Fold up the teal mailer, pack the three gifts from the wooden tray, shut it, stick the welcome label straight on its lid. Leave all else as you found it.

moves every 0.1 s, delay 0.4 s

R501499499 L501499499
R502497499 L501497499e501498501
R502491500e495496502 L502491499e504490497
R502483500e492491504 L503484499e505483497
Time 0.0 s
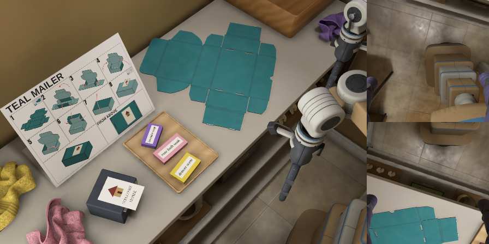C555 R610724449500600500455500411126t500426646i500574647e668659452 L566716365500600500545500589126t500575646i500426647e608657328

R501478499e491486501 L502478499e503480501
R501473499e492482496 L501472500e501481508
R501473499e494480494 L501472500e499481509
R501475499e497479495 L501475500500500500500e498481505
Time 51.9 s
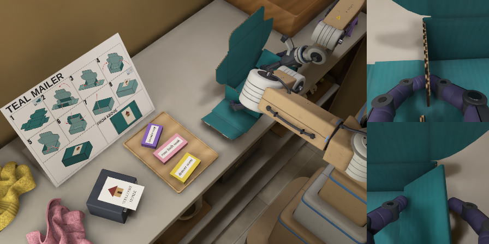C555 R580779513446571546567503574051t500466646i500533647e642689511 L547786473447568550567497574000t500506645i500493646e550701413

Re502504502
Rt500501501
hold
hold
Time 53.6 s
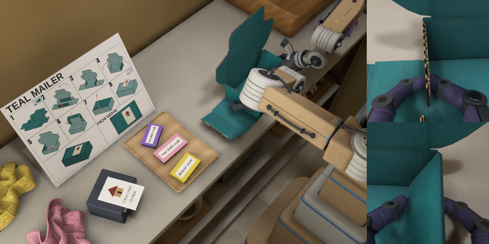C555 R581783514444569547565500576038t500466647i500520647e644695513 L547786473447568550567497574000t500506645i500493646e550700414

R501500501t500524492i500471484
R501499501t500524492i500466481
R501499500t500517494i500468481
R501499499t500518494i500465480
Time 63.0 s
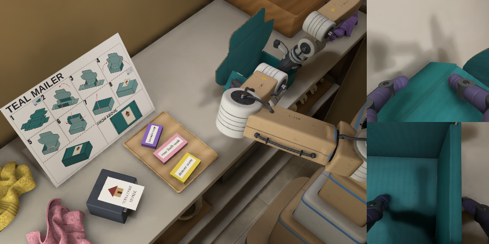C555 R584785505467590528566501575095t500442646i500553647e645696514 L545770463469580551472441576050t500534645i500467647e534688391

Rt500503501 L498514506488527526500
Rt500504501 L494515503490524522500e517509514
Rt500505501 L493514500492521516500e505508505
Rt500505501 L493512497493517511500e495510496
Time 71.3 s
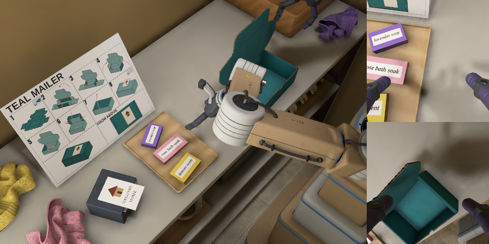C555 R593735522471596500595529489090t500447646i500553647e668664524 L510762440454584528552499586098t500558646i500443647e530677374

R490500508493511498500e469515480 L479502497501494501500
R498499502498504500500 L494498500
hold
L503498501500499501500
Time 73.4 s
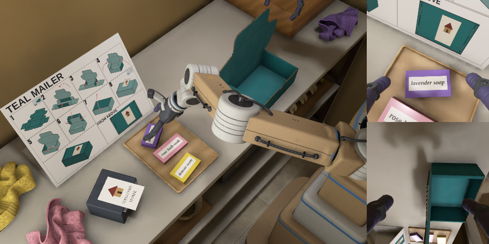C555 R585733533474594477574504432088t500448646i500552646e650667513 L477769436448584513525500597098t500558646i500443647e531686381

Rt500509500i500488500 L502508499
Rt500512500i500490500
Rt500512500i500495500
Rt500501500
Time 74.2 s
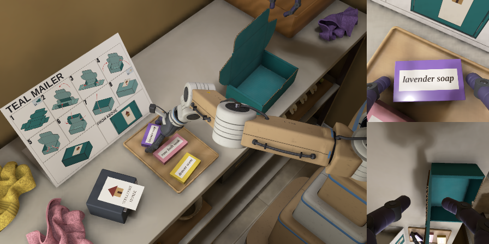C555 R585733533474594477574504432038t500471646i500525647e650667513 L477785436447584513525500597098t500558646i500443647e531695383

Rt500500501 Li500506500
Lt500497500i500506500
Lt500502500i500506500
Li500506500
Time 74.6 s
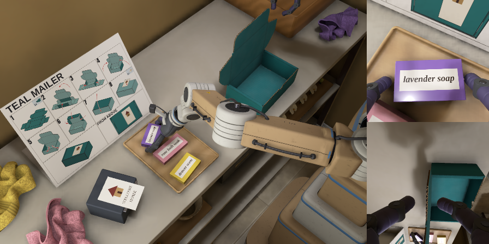C555 R585733533474594477574504432025t500477645i500519645e650667512 L477785436447584513525500597093t500555646i500445646e531695383

Li500506501
Li500506501
Li500506501
hold
Li500505500
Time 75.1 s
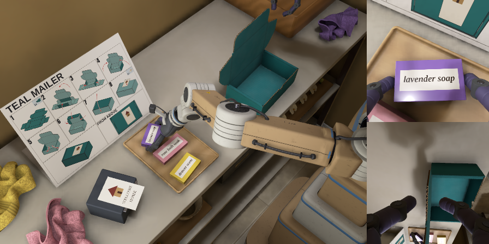C555 R585733533474594477574504432029t500477646i500522646e650667512 L477785435447584513525500597087t500555646i500452646e531695383

Li500505500
Li500505500
Lt500493500i500506500
Lt500487500i500514499
Lt500483500i500522498
Li500523498
L501488500t500485499i500524497
L502471500
L505454500501501500500
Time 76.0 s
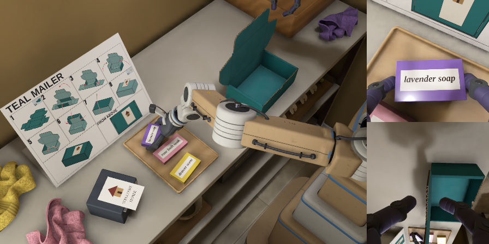C555 R585733533474594477574504432029t500477646i500522646e650667512 L477785435447584513525501597080t500551646i500454646e531695383

L510444500500502500500
L526450503500506500500
L546467505500511500500
L558483506499514500500
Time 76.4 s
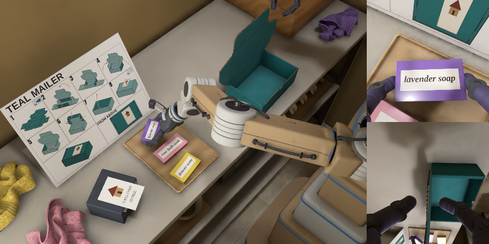C555 R584733533474594477574504432029t500477646i500522646e650667512 L477777436448584514525500597079t500551646i500455646e531692382

L563492507499515500500e502489498
L565496508500516499500e503490504
L564496508499516499500
L562496514499514499500
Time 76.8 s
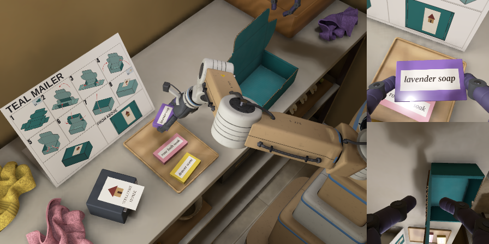C555 R585733533474594477574504432029t500477646i500522646e650667513 L491760437449584521537499593079t500551646i500455646e530680374

L561497522500512499500
L554498534500507500500
L547498544499503500500
L543498548499501499500e533494558
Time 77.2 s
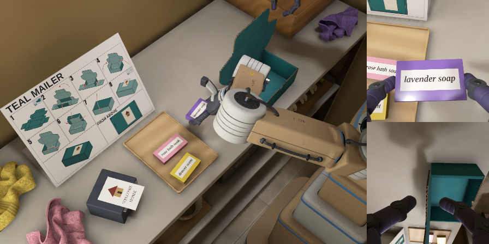C555 R585733532474594477574504432029t500477646i500522646e650667512 L518758441455584531557500582079t500551646i500455646e531675374

L541498549e540490553
L540497549
L541497550501501500500
L540500549
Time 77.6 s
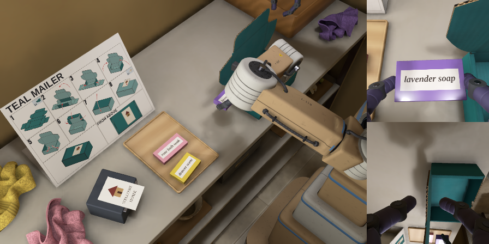C555 R585733533474594477574504432029t500477646i500522646e649667512 L540758457458584535564500577079t500551646i500455646e539673395

L537503547
L527509535
L513516518e515524513
L501514504e500519504
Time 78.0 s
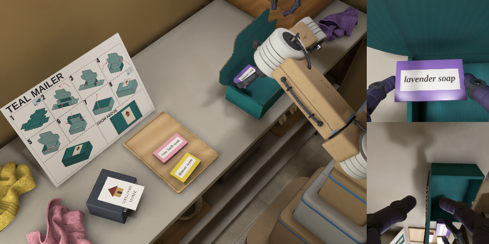C555 R585733533474594477574504432029t500477646i500522646e650667512 L557758479459584535565500576079t500551646i500455646e557671416

Le497511501
hold
hold
hold
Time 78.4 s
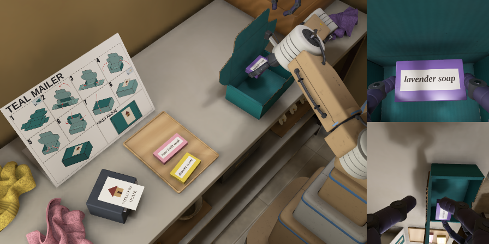C555 R585733533474594477574504432029t500477646i500522646e650667512 L567763493459584535565500576079t500551646i500455646e572679427

hold
hold
L498499497
hold
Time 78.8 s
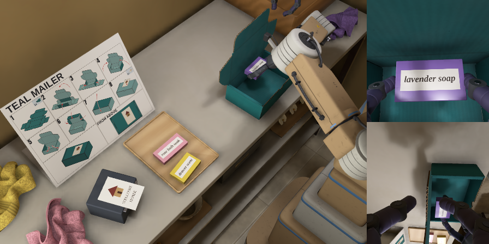C555 R585733533474594477574504432029t500477646i500522646e650667512 L566764492459584535565500576079t500551646i500455646e571681427

L500499497
hold
hold
L500507500
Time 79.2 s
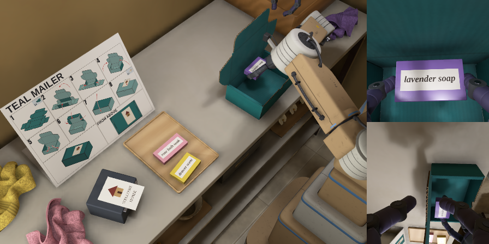C555 R585733533474594477574504432029t500477646i500522646e650667512 L566764492459584535565500576079t500551646i500455646e570681427

L500516501
L500525500e500525503
Re496504498 L500530499e499530502
L500533498e501532501
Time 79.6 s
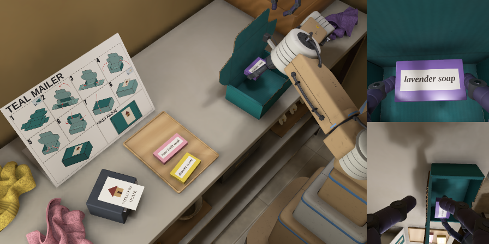C555 R585733533474594477574504432029t500477646i500522646e650667512 L566765492459584535565500576079t500551646i500455646e570681427

L500531498e502531500
L500520498e501522499
L500509498e500513499
L501502498
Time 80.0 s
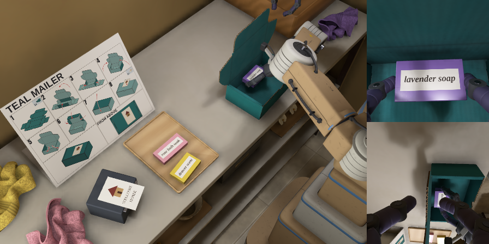C555 R585733533474594477574504432029t500477646i500522646e649667512 L566777493459584535565500576079t500551646i500455646e571691428

hold
hold
L500499498
Lt500489500i500517499
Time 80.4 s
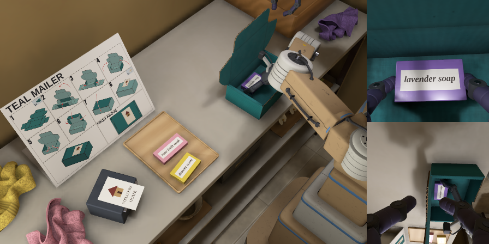C555 R585733533474594477574504432029t500477646i500522646e649667512 L566785493459584535565500576079t500551646i500455646e571700428

Lt500496500i500506500
Lt500501500i500499500
L500498498t500503500i500497500
L500494498t500504500i500494500
L501481498t500516500i500481500
L502465497t500518500i500478500
L500451494t500509501
L497443490t500504500e491456493
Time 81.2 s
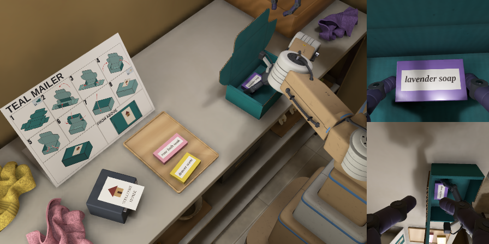C555 R585733533474594477574504432029t500477646i500522646e649667512 L566785493459584535565500576083t500554646i500454646e571700428

L484455475498500499500i500498500e482450484
L470474458497499498500t500500499e469457472
L462487448497499497500t500499500
L460495447496500496500
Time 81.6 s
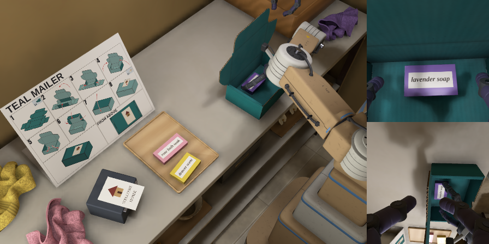C555 R585733533474594477574504432029t500477646i500522646e649667512 L566772492459584536565499576122t500571646i500432647e568691427

L459498446496500496500
L460498447496499497500
L461498447496499497500
L460498449497500497500
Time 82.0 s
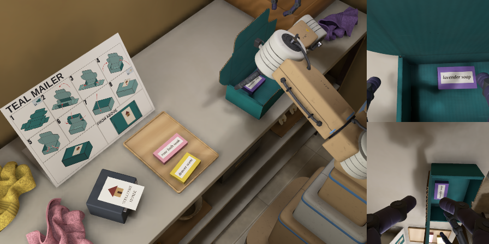C555 R585733533474594477574504432029t500477646i500522646e649667512 L555759477461585534565499576124t500571646i500430647e555674416

L456501453498501497500
L452506458498501498500
L448510463498501499500
L446512468499502500500
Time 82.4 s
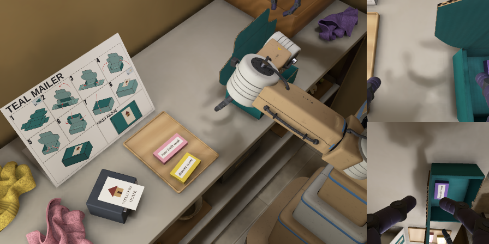C555 R585733533474594477574504432029t500477646i500522646e649667512 L538758455465589530565500576124t500571646i500430647e538672393

L444512470500503500500
L448511472501503501500
L459509477
L474505485500501501500
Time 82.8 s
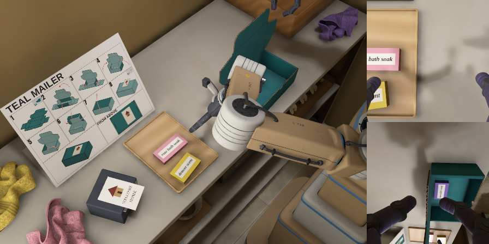C555 R585733532474594477574504432029t500477646i500522646e649667512 L517761436469591528566500575124t500571646i500430647e530676368

L489501494
hold
L501498500
hold
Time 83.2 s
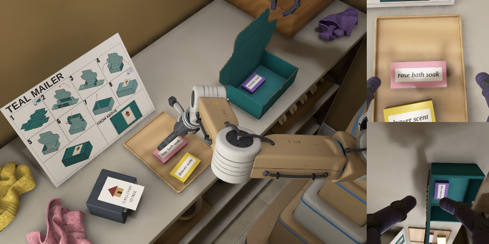C555 R584733532474594477574504432029t500477646i500522646e649667512 L494767425470591529569499573124t500571646i500430647e529683355

L502500500
L502508499
L502518499
L501529499
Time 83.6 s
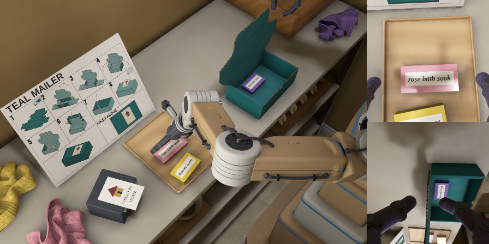C555 R585733533474594477574504432029t500477646i500522646e649667512 L491768423470591529569500572124t500571646i500430647e529683354

L501533499
L502527499
L502517499
L502507500e499502506
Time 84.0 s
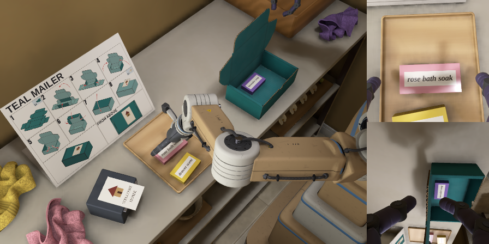C555 R585733532474594477574504432029t500477646i500522646e649667512 L491772423470591529569500572124t500571646i500430647e528686355

L502501500
hold
Li500501500
hold
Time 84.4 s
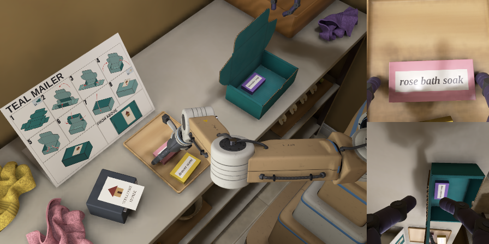C555 R584733532474594477574504432029t500477646i500522646e649667512 L491784422470591529569500572124t500571646i500430647e528692357

hold
L502498501
L503498501
L503498501
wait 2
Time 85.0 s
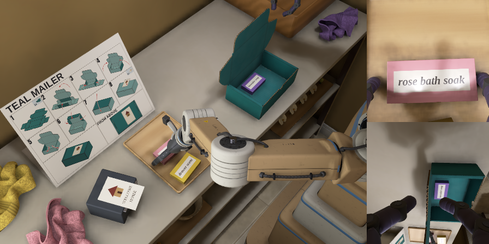C555 R585733532474594477574504432029t500477646i500522646e649668512 L491785422470591529569500572124t500571646i500430646e528691358

Lt500498500i500503500
Lt500495500i500506500
hold
Lt500496500i500506501
Lt500497500i500506500
Lt500497500i500506500
Lt500502500i500506500
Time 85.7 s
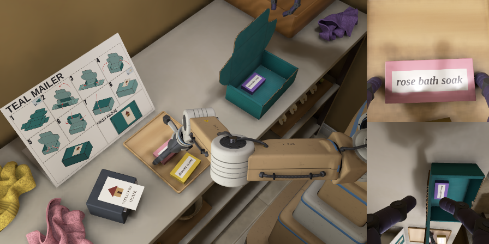C555 R585733532474594477574504432029t500477646i500522646e649668512 L491785423470591529569500572117t500567646i500434646e528691358

Li500507501
Lt500497501
Lt500489502i500515502
Lt500484502i500523502
Lt500485501i500525501
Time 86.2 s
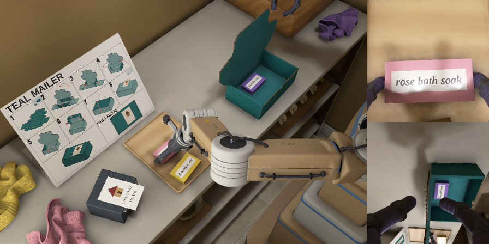C555 R585733532474594477574504432029t500477646i500522646e649668512 L491785423470591529569500572110t500565646i500439646e528691358

Lt500485501
L502487500
L502470500
L505452502i500525501
L511442505
L527450514500499500500
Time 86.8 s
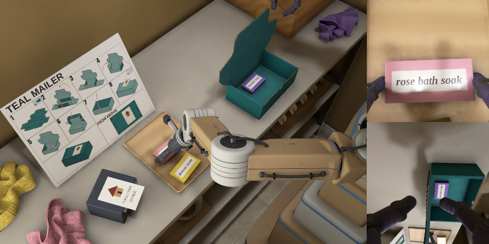C555 R585733532474594477574504432029t500477646i500522646e649668512 L491785423470591529569500572104t500562646i500441646e528691358

L545470523499498500500
L556484530499497500500
L560492532500497500500e503487544
L560495533500497500500e507487552
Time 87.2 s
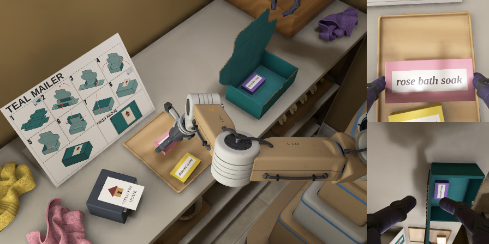C555 R585733532474594477574504432029t500477646i500522646e649668512 L493767424470590530569500572104t500563646i500442647e529683354

L560496535e512489558
L558497537499499499500
L555497539e525492561
L554497541e534488561
